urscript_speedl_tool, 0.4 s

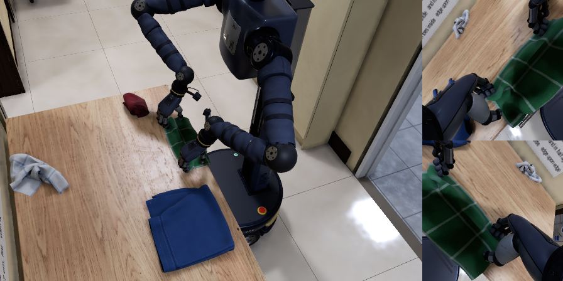R -79 1226 1201, 16 98 12, -78 20 -60, 42, tips 15 18 124, 21 75 125, 4 75 125, -12 76 122, -27 78 109. L 13 1225 989, 20 98 2, 97 -20 13, 40, tips 15 -19 124, 21 -74 126, 4 -74 126, -13 -75 121, -28 -77 109. Base. Camera 2046, 5 74 67, 100 -6 0

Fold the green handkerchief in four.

speedl(in_tool([0.013, -0.045, 0.009, 0.00, 0.00, 0.00]), a=5) # right
rq_move(143) # right
set_thumb([0.000, 0.000, 0.000]) # right
set_index([0.001, 0.001, 0.002]) # right
set_middle([0.000, 0.000, 0.000]) # right
set_ring([0.000, 0.000, 0.000]) # right
set_little([0.000, 0.000, 0.000]) # right
speedl(in_tool([0.011, 0.042, 0.009, 0.00, 0.00, 0.00]), a=5) # left
rq_move(148) # left
set_thumb([0.000, 0.000, 0.000]) # left
set_index([0.001, 0.000, -0.002]) # left
set_middle([0.000, 0.000, 0.000]) # left
set_ring([0.000, 0.000, 0.000]) # left
set_little([0.000, 0.000, 0.000]) # left
set_base([0.000, 0.000, 0.000])
